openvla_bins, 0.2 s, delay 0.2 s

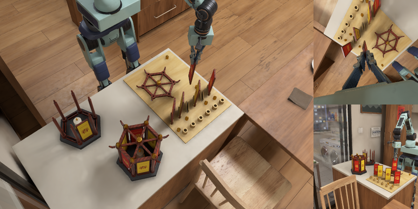R 176 -208 1227, -4 53 85, -100 3 -7, 6. Base. Camera 1190, 4 -52 -85

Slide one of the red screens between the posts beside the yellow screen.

96 137 109 129 121 116 0 128 128 128
